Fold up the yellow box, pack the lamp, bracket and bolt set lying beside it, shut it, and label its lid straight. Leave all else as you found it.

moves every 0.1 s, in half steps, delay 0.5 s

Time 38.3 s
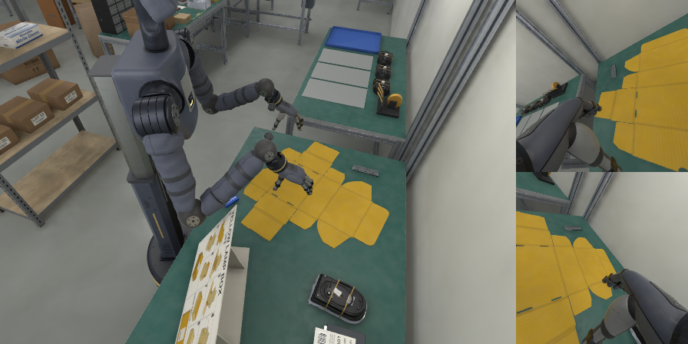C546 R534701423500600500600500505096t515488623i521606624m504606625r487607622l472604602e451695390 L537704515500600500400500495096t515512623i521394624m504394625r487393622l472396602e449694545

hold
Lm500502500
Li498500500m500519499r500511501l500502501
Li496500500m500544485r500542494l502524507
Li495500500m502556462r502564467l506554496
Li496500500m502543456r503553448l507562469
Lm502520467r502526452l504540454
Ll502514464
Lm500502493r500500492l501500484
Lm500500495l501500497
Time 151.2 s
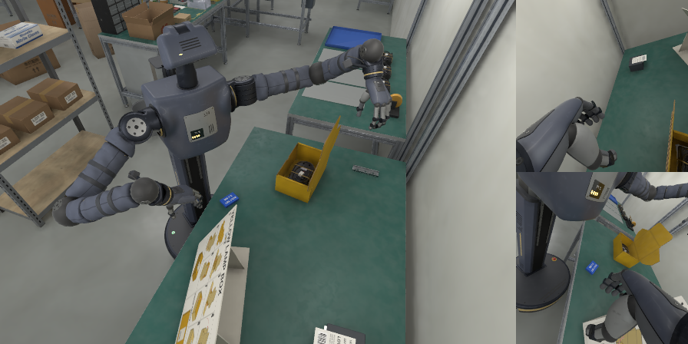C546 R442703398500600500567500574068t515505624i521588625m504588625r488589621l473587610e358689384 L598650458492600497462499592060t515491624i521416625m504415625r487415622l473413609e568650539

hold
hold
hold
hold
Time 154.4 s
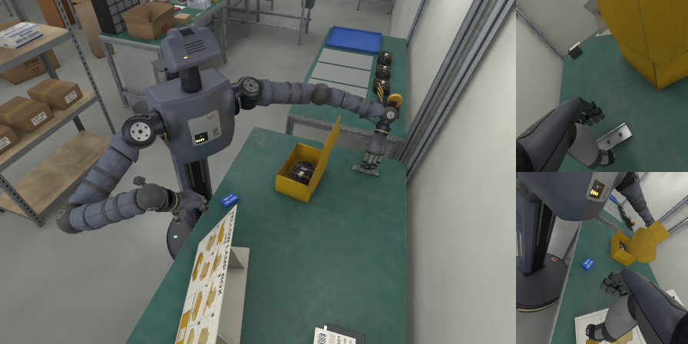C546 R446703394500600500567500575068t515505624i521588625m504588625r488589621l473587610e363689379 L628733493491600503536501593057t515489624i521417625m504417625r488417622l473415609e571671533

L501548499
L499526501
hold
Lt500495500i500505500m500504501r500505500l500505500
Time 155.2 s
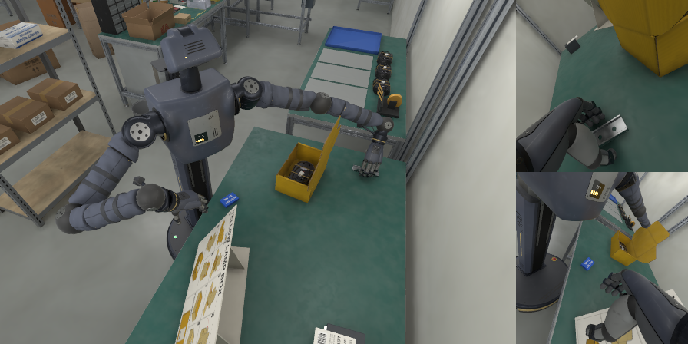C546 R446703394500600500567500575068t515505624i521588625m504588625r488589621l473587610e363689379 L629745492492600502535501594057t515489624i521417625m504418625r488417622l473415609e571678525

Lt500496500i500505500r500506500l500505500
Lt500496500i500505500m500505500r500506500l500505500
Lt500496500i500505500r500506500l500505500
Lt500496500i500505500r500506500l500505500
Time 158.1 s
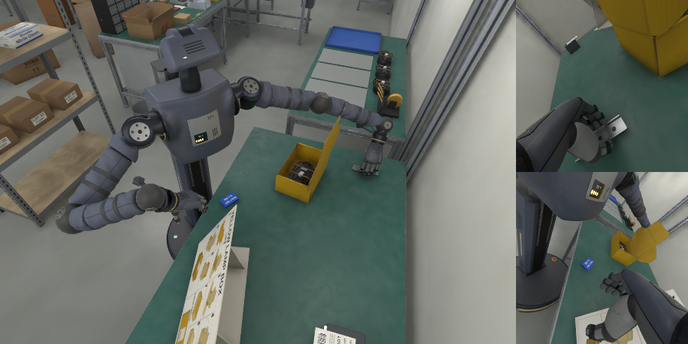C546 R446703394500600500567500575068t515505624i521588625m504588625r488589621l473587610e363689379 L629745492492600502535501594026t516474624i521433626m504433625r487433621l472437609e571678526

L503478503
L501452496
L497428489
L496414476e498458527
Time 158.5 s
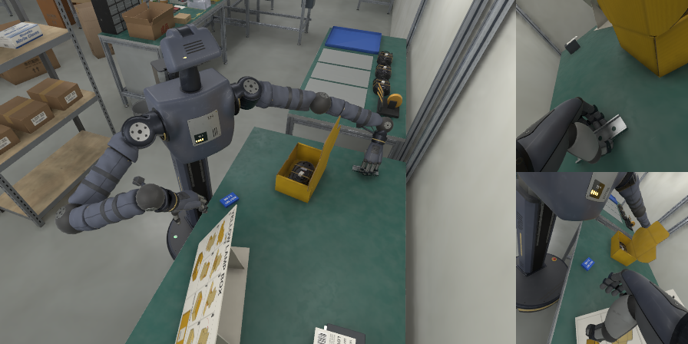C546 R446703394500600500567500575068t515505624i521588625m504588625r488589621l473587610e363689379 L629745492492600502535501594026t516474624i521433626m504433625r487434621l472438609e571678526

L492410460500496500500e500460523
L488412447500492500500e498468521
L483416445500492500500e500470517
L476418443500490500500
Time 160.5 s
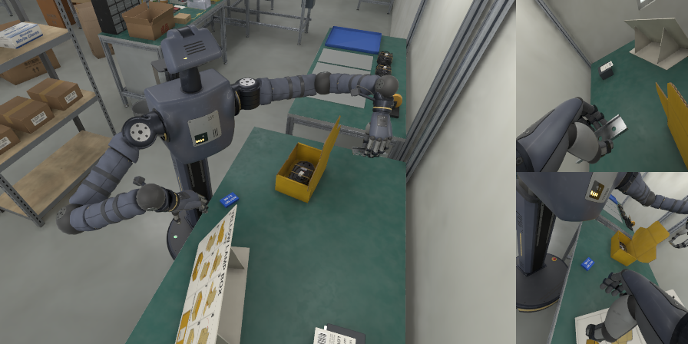C546 R446703394500600500567500575068t515505624i521588625m504588625r488589621l473587610e363690379 L598671443492600501507500600026t516474624i521433626m504433625r487434621l472438609e573657531

L430442448500488500500
L447454459500492500500
L476478481
hold
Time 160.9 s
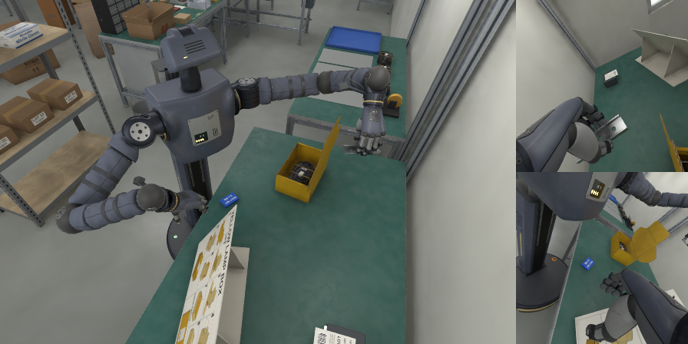C546 R446703394500600500567500575068t515505624i521588625m504588625r488589621l473587610e363689379 L584658431491600500500500600026t515474624i521433626m504433625r487434621l472438609e574651522

Lt500469489r501504499
hold
hold
L497498500
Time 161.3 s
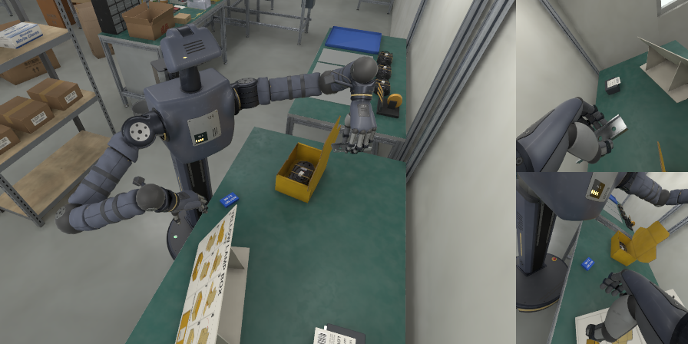C546 R446703394500600500567500575068t515505624i521588625m504588625r488589621l473587610e363689379 L571647421492600500492500600026t515474624i521433626m504433625r487434621l472438609e574645511

L497498500e499492504
hold
hold
hold
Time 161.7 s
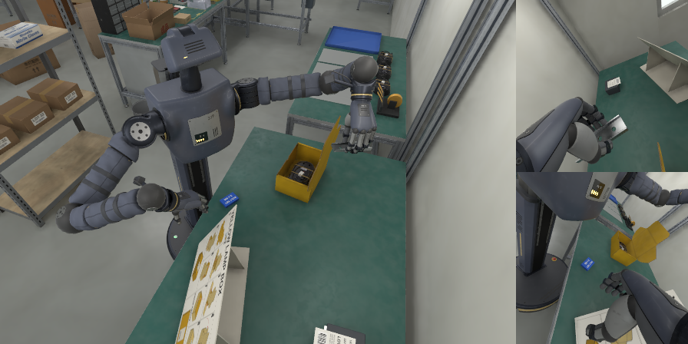C546 R446703394500600500567500575068t515505624i521588625m504588625r488589621l473587610e363689379 L572647422491600499492500600026t515474624i521433626m504433625r488434621l472438609e574645511

hold
B497500499
B488500497
B476500494
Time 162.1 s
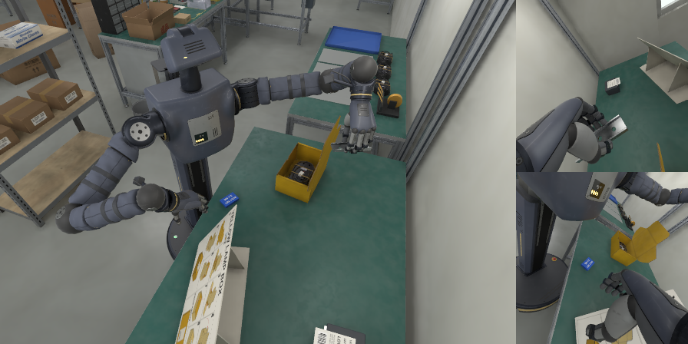C546 R446703394500600500567500575068t515505624i521588625m504588625r488589621l473587610e363689379 L571647421491600499493500600026t515474624i521433626m504433625r488434621l472438609e573644511

L493494507 B464500491
B454500488
B446501485
B441501483
B438501484
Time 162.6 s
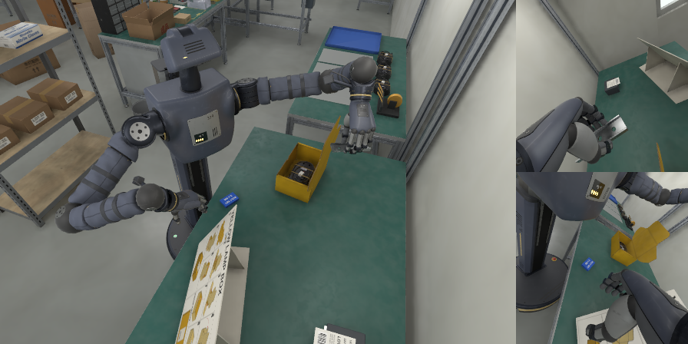C546 R445703395500600500567500574068t515505624i521588625m504588625r488589621l473587610e361689381 L570648422491600500493500600026t515474624i521433626m504433625r488434621l472438609e572644512

B438501484
B440501484
B445501485
Lt502469489m501510496 B453501488
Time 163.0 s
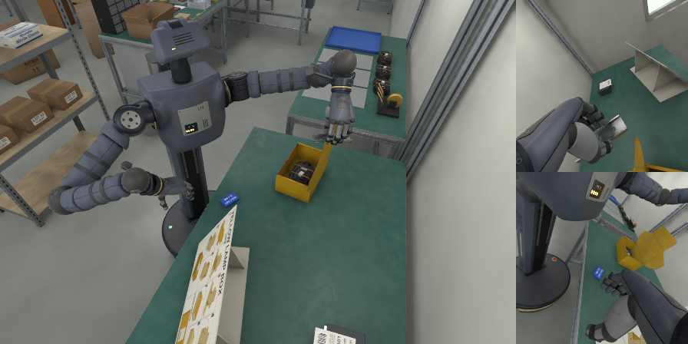C546 R430703412500600500570500572068t515505624i521588625m504588625r488589621l473587610e346689400 L556647433491600500497500600026t515474624i521433626m504433625r488434621l472438609e562644523

B463500490
B474500494
B486500496
B496500501
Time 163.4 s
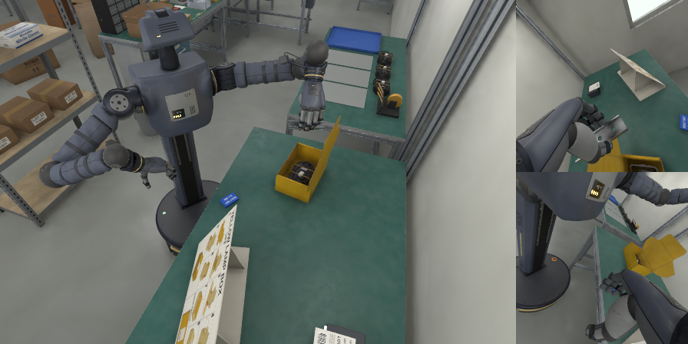C546 R410703435500600500573500568068t515505624i521588625m504588625r488589621l473587610e325689427 L537647450491600500502500600026t515474624i521433626m504433625r488434621l472438609e548644539

B501500513
B501500528
B500500542
R503498506 L501496510 B500500553
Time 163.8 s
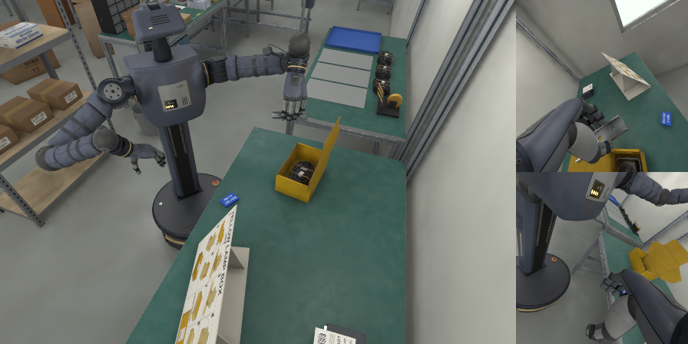C546 R398703450500600499575500566068t515505624i521588625m504588625r488589621l473587610e314689445 L525647461492600500505500600026t515474624i521433626m504433625r488434621l472438609e539644550

B500500562
L501500501 B500500568
L501500499500498500500 B500500571
B500500571
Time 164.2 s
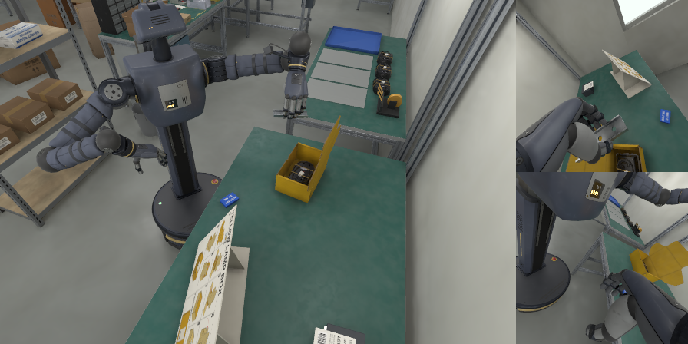C546 R402703450500600500573500569068t515505624i521588625m504588625r488589621l473587610e317689442 L529647466491600500501500600026t515474624i521433626m504433625r488434621l472438609e539644556

B500500568
B500500561
B499500551
B499500539
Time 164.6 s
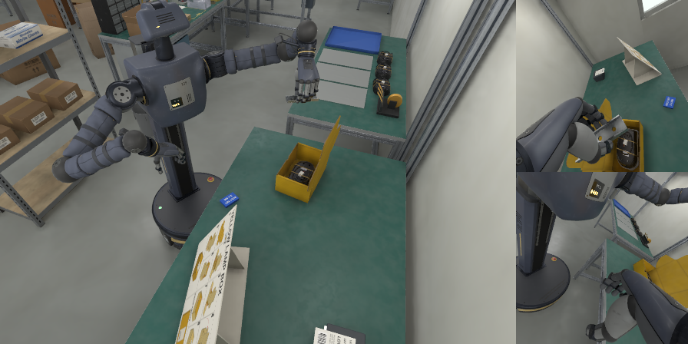C546 R420703452500600500559500581068t515505624i521588625m504588625r488589621l473587610e339689429 L542647492491600499483500598026t515474624i521433626m504433625r488434621l472438609e535644582

B500500526
L497498497 B500500512
R497500497 L500500494500502500500
Lt503469489r500504499
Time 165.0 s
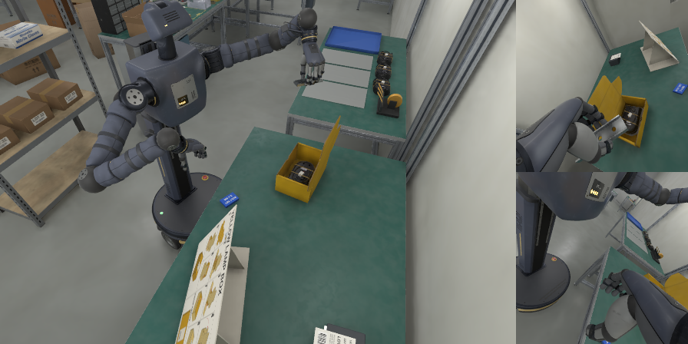C546 R440703459500600500541500591068t515505624i521588625m504588625r488589621l473587610e365690418 L551647523492600496462500592026t515474624i521433626m504433625r488434621l472438609e525644609

hold
L499498501
hold
hold
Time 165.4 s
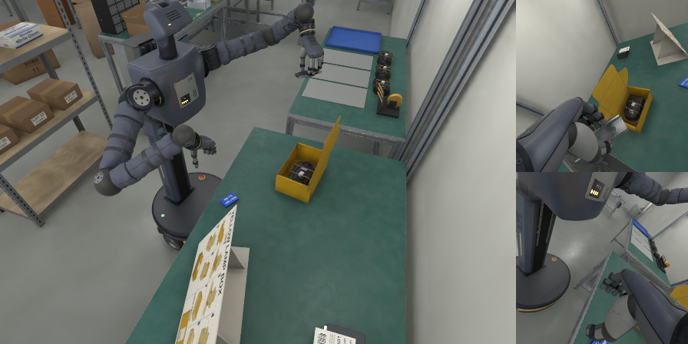C546 R448703462500600500533500594068t515505624i521588625m504588625r488589621l473587610e377690416 L552647536492600496454500589026t515474624i521433626m504433625r488434621l472438609e519644620

hold
R514510489501508501500t500498500i500502500m500502500r500502500l499505498 L499532470500490500500
R531520478501516501500t500496500i500504500m500504500r500504500l499507498 L500564445500480500500
R539524474503518503500 L501578432500478500500
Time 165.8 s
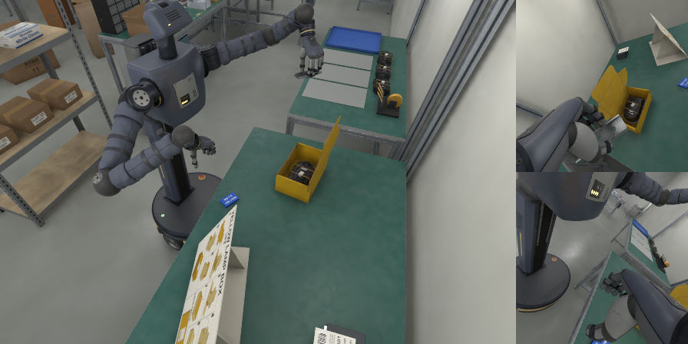C546 R447703462500600500533500594068t515505624i521588625m504588625r488589621l473587610e376689416 L552647535492600496455500589026t516474624i521433626m504434625r487434621l472438609e520644619

R540524475503518503500t500497500i500504500m500504500r500503500l499506498 L503576431500478500500
R536524477501518501500t500498500r500502500l499504498 L498574432500478500500
R534526478501518501500t500496500i500504500m500504500r500504500l500504498 L497570433500478500500
R534526478501518501500t500497500r500503500 L498570432500478500500e514512454
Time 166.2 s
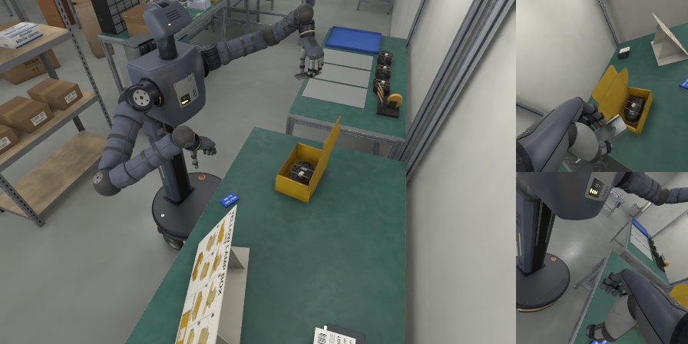C546 R448704461500600500535500594069t515505624i521588625m504588625r488589621l473587610e376690416 L552650533492600495452500588026t516474624i521433626m504434625r487434621l472438609e520645618

R536528477500518503500t500496500i500503500m500504500r500504500l500505498 L500572431500478497500e512512452
R533530477500518503500i500502500l499505498 L501572429500476497500e512516441
R531530478501518501500t500497500i500503500m500503500r500503500l499506498 L500572431500476500500e511520434
R530532479501516501500 L500570431500478500500e508524431
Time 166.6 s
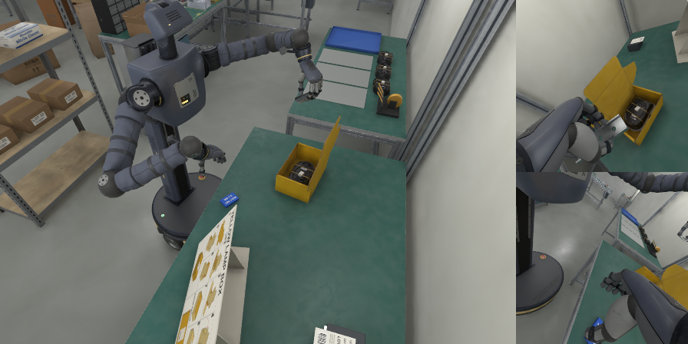C546 R457709456497600502548499588077t515501625i521593625m504593625r488593622l472594608e379692417 L552667517493600495438500578026t516474624i521433626m504434625r487434621l472438609e523649612

R531534481501516501500t500497500i500503500m501503500r500503500l500503498e506508503 L500568431499478499500e505524428
R527536482501518501500e507514507 L500570431499478499500e500524425
R523538483501518501500t500498500i500502500m500502500r500503500 L500572434500478500500
R519544488501512501500 L500576439500484500500
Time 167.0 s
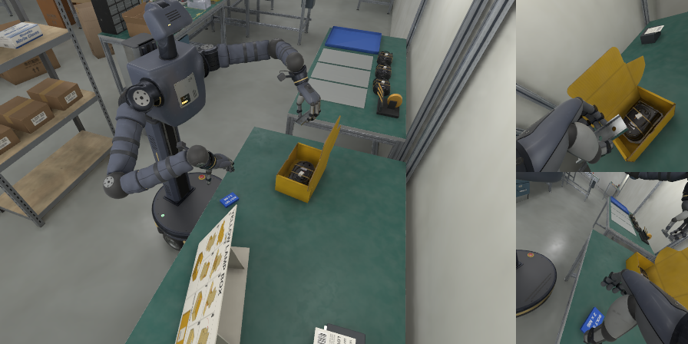C546 R464716451495600503560500580086t515496624i521597625m503597625r487597622l473596606e382695418 L552683502494600494425500566026t516474624i521433626m504434625r487434621l472438609e526653600

R514544492500506500500r500501500 L499574448
R506528497 L500548472
L499514493499498499500t501470489r500504499
R499498501
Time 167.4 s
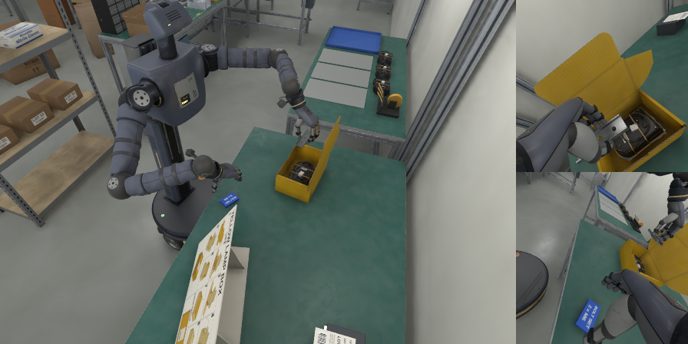C546 R471723446494600506570500572092t515493624i521600625m504600625r487600622l473598606e384698419 L552699486495600493415500553026t516474624i521433626m504434625r487434621l472438609e527658584

hold
hold
hold
R501498501 L501498501
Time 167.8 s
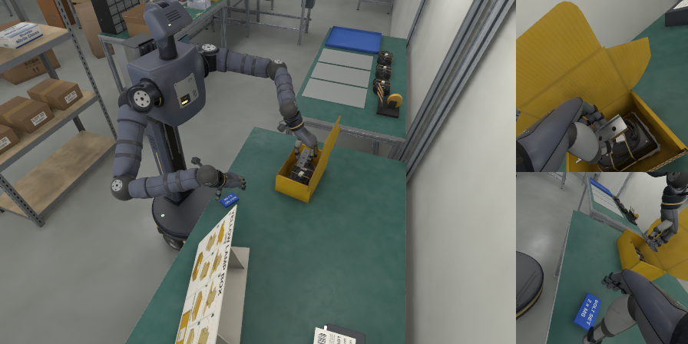C546 R474732444494600507574500567094t515492624i521601625m504601625r487602622l473597606e384701421 L553714475496600493411499546026t516474624i521433626m504434625r487434621l472438609e525665572

R503498503 L503498503
hold
hold
hold
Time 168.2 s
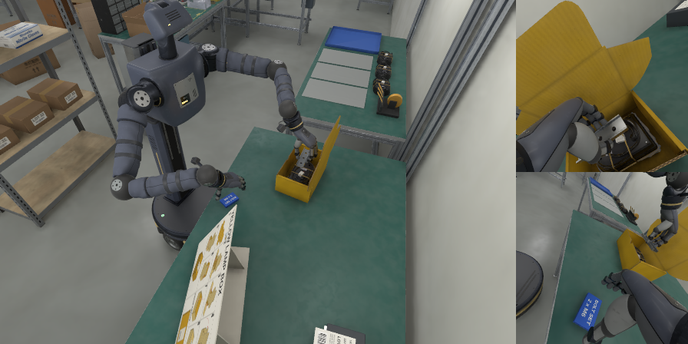C546 R474732444494600506574500567094t515492624i521601625m504601625r487602622l473597606e384701421 L552714475496600492411500546026t516475624i521433626m504434625r487434621l472438609e525665572

R500516500500502500500 L503516500t500473491i500517495m500509497
R501532501 L506534497t499475492i500516495m500508497
R503538503 L506548497t499477493i500515495r501503499e497518494
R503538503 L501552499t499478494i499514496m501507498e497518497
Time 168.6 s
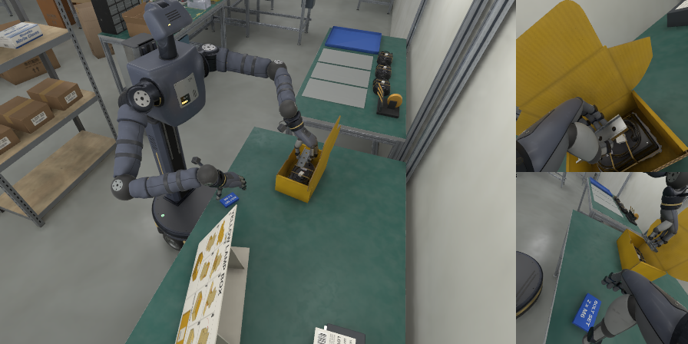C546 R474732444494600506574500567094t515492624i521601625m504601625r487602622l473597606e385702421 L553714476496600492411500546026t516475624i521433626m504434625r487434621l472438609e525665572

R501534501 L499550501t500479494
R500528500 L499544501i499512497
R499524501 L500534500t500479494m500506498r500503499
R500518500 L500522500
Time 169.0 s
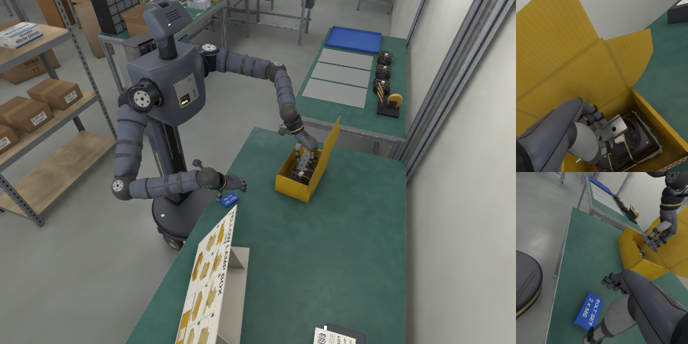C546 R475736445494600507575500567094t515492624i521601625m504601625r487602622l473598606e384703422 L554719475496600492411500546026t515475625i521433626m504434625r487434621l472438609e525667572

R500508500 L500510500
Lt500480495
hold
Rt500504500i500495500m500496500r500496500l499495502 Lt500485496i500509497m500505498r500502499
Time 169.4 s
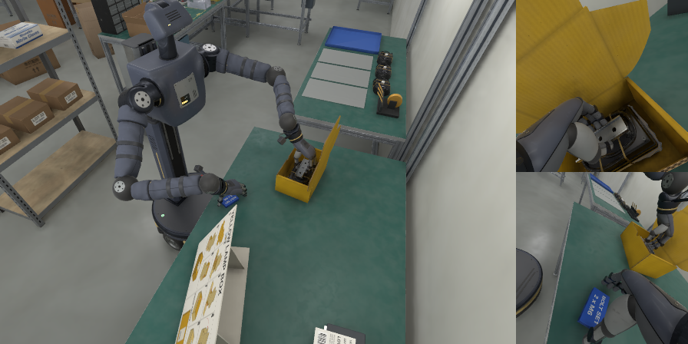C546 R475743445494600507575500567094t515492624i521601625m504601625r487602622l473598606e384705424 L554730475496600492411500546027t515476625i521434626m505434625r488434621l472438609e524672571

Ri500494500m500495500r500495500 Lt500495499i500503499m500502499r500501500
Rt500504500i500494500r500495500l499495502 Lt500501500i500499500m500499500r500499500l500499500
Rt500504500i500495500m500495500r500495500l500494501 Lt500502500i500497500m500497500r500498500l500497500
Rt500504500i500494500m500495500r500495500l500496500 Lt500503500i500496500m500496500r500496500l500496500
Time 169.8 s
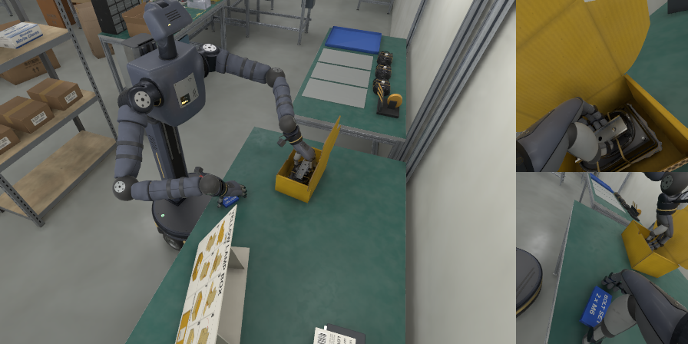C546 R475745445494600507575500567094t515492624i521601625m504601625r487602622l473598606e384706424 L554731475496600492411500546027t515476625i521434626m504434625r488434621l472438609e524674571

Rt500504500i500494500m500495500r500495500 Lt500504500i500496500m500496500r500495500l500495500
Rt500504500i500494500m500495500r500495500l499502499 L500500500t500502500i500496500l500490500
Rt500504500i500494500m500495500r500495500l499503498 Lt500500499i500498500
Rt500504500i500494500m500495500r500495500l499503498 Lt500498500m500499500
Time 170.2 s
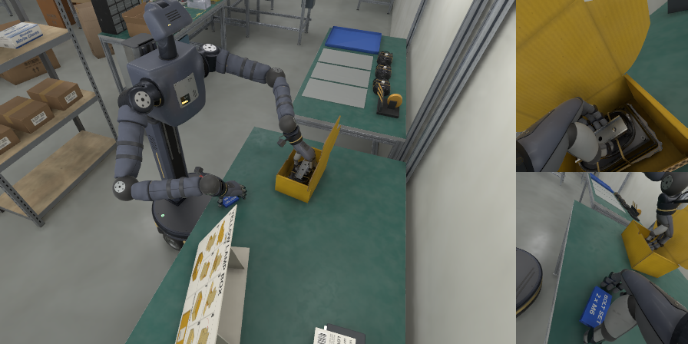C546 R475745445494600507575500567084t515497625i521595625m504597625r487597622l473589609e384706424 L554731475496600492411500546030t515477625i521433626m504433625r487433621l472438609e524674571

Rt500504500i500495500m500495500r500495500l499508498
Rt500499500i500500501m500495500r500495500 Lt500499500
Rm500495500r500495500
Rm500495500r500495500
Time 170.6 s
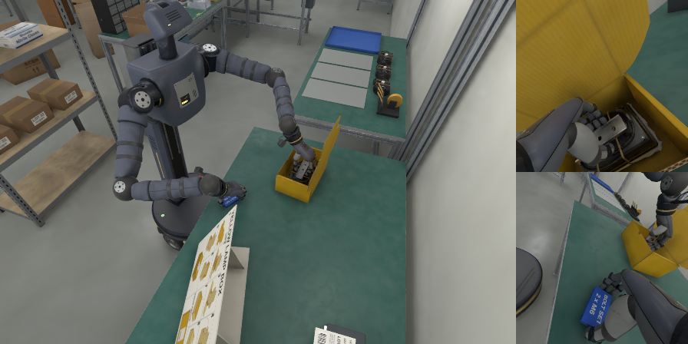C546 R475745445494600507575500567073t515502625i521588625m504591625r487591622l474583611e384706424 L554732475496600492411500546037t515481625i521428626m504429625r487428621l472429609e524674571

Ri500502499m500495500r500495500
Rt500505500i500501499m501500500r500499500
Rt500514501i500497500m500499500r500501500
Rt500522500i500492500m500498500r500501500l500499500
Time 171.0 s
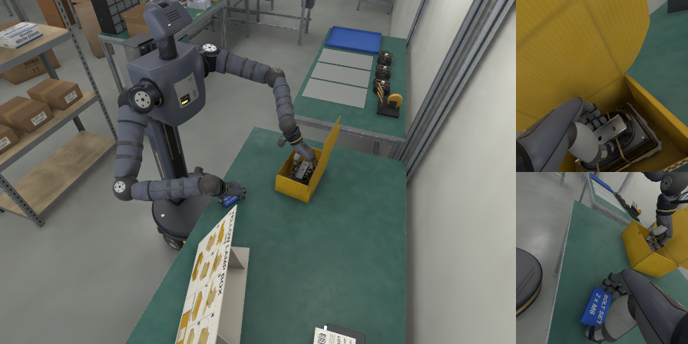C546 R475745445494600507575500567069t515502625i521586626m504586625r488585622l473589609e384706424 L554732475496600492411500546036t515479625i521428626m504428625r487428621l472426609e524674571

Ri500492500m500495499r500497500
Ri500491500m500492499
Rl500498500
Rt500517499r501497499
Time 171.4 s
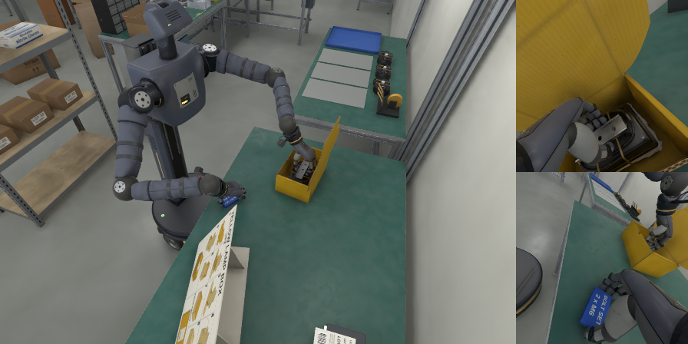C546 R475745445494600507575500567069t515502624i521587625m504584625r487581622l473590609e384706424 L554732475496600492411500546036t515479624i521428626m504428625r487428621l472426609e524674571

hold
Rr501499500l500498500
R500498500 L500496500
R500486500 L500472500
R500468500500502500500 L500444503
R506444503500506500500l500499500 L501428510
R513426507500510500500 L505426523e509458524
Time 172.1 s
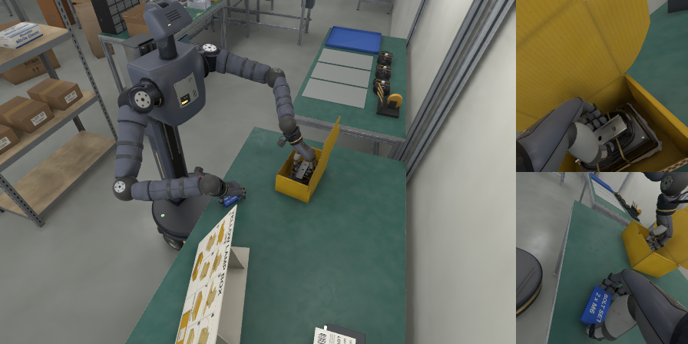C546 R475745445494600507575500567065t515506625i521585626m504585625r487580621l473587609e384706424 L554732475496600492411500546036t515479624i521428626m504428625r487428621l472426609e524674571

R528422515500520500500 L517438553493502504500
R545428521500530500500 L531448581486502508500
R558436528500536500500l500499500 L542460595477500514500
R566444534500536500500 L546468600470500518500e492504624
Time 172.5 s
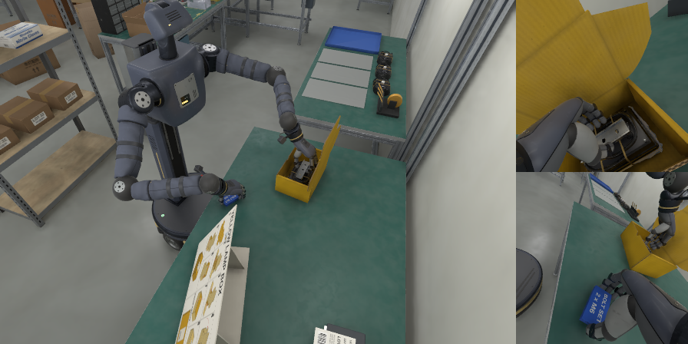C546 R475742445494600507575500566065t515506625i521585626m504585625r487580622l473585609e384705423 L554726475496600492411500546036t515479624i521428626m504428625r487428621l472426609e525671572

R572454534500536500500 L549472597467500518500
R574464534500536500500 L554472593466500516500
R576470535500536500500l500499500 L556474590466500519500
R580476537500536500500 L562474587466500519500r500499500
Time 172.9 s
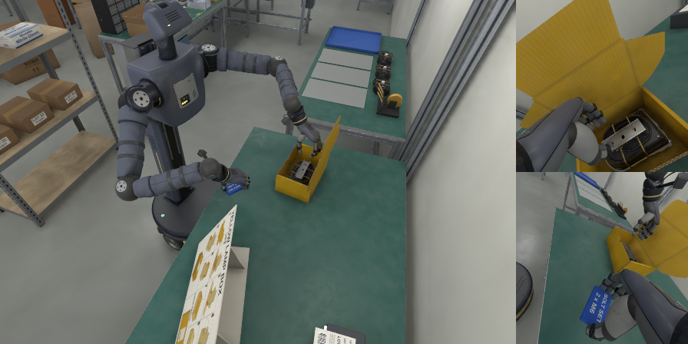C546 R481726447495600507584500554065t515506625i521585626m504585625r487580622l473584609e390702421 L557711486494599487411501546036t515479624i521428626m504428625r487428621l472426609e527665585

R581480538500536500500 L568472582466500516500
R580486537500538500500 L574470573466500516500
R581490535499538499500 L581468549467500518500
R583492534499536499500 L586470520471500516500
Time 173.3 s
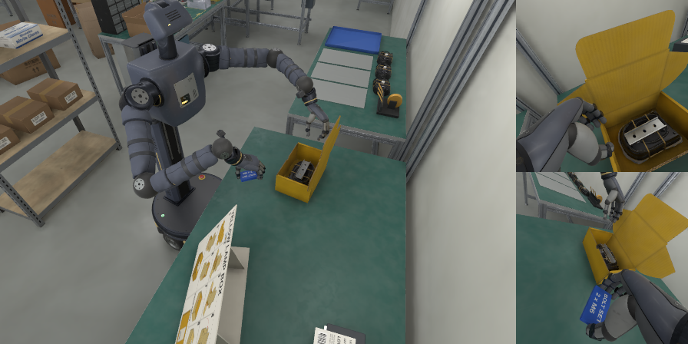C546 R497715455497600508596500529065t515506625i521585626m504585625r487580622l473583609e406701424 L568704506481591463411500546036t515479624i521428626m504428625r487428621l472426609e524667610

R584496535500536500500 L570482474480500511500e525504417
R583502534500536500500 L546496444489500505500e523494414
R583504534500534497500 L522500457
R586506534500534497500
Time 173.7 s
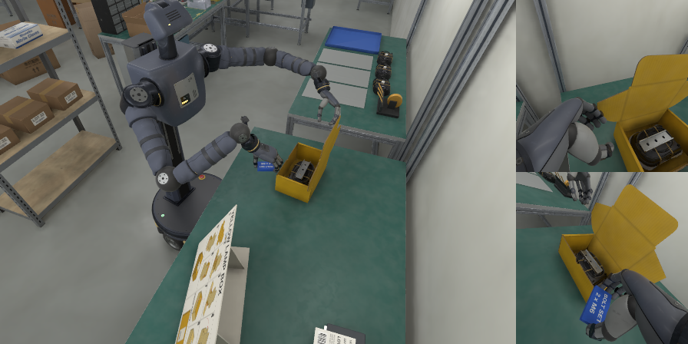C546 R515711463499600509600501501065t515506625i521585626m504585625r487580622l473583609e425699431 L583697524470575441411500546036t515479624i521428626m504428625r487427621l472426609e520671620

R590514535499526499500
R587518533499516499500e558452563 L500500503
R553514518500508500500e533460532
R517506500e510484507
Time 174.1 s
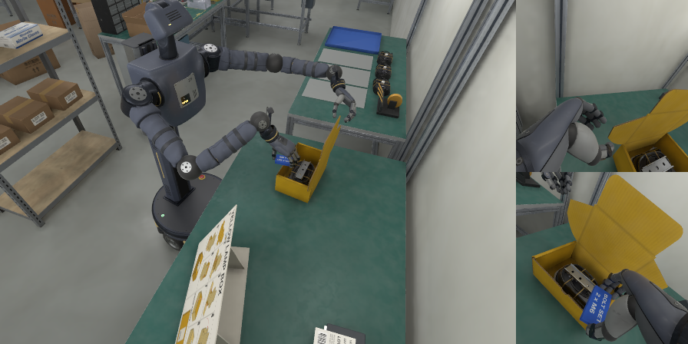C546 R534710471501600509596501473065t515506625i521585626m504585625r487580622l473583609e442695443 L598693520463561430411500546036t515479624i521428626m504428625r487427621l472426609e524672604

hold
R497498497500500497500
hold
hold
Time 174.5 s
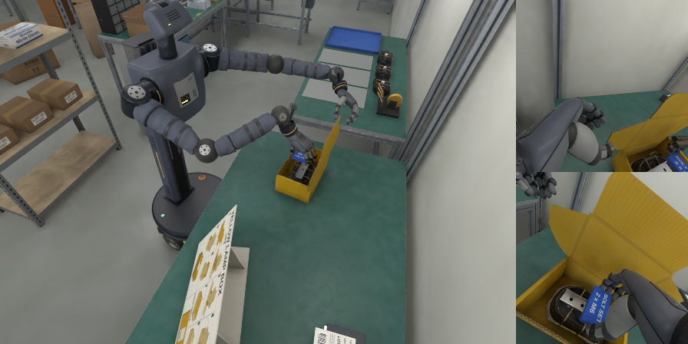C546 R553712478503600508589501455065t515506625i521585626m504585625r487580622l473583609e456687459 L598693519464561430411500546036t515479624i521428626m504428625r487427621l472426609e525672602

hold
hold
Lt500501500i500498500
Lt500508502i499490502m500508496r500505498l500501500
